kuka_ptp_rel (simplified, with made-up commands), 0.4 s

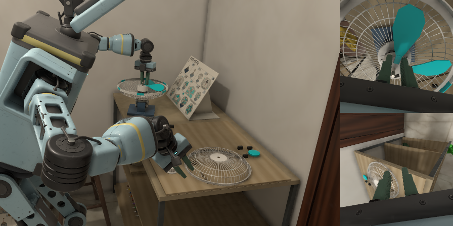R joints 83 75 -72 130 55 -56 127, 476 -291 173, 56 22 -80, -72 -33 -60, 23. L joints 62 84 -40 78 86 -88 54, 402 655 167, -1 0 -100, 89 -46 -1, 18. Torso joints 439. Base. Camera 262 -1235 754, 14 92 -37, 99 -13 7

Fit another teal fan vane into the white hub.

L: PTP_REL {A1 1.42, A2 2.17, A3 1.89, A4 7.02, A5 1.29, A6 -3.96, A7 2.65}
L: GRIP(28.8)
